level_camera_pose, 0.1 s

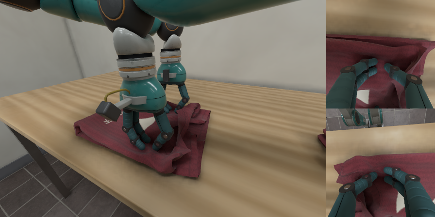R -30 192 193, 7 100 -2, -90 7 43, 14, tips 0 -16 145, 12 15 146, -12 15 146. L 31 189 347, 7 100 -5, 90 -8 -43, 14, tips 0 16 146, 12 -15 146, -12 -15 146. Base. Head 26 29. Camera 217, 0 48 88, 100 0 0
R493548298507600498410507543014t500500500i500500500m500500500 L508547337507600495590492457014t500500500i500500500m500500500 B500500500 E500500

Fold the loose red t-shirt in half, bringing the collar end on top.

R493549298507600497410508543017t500499500i500503501m500501501 L508548337507600495590492457015t500500499m500499500
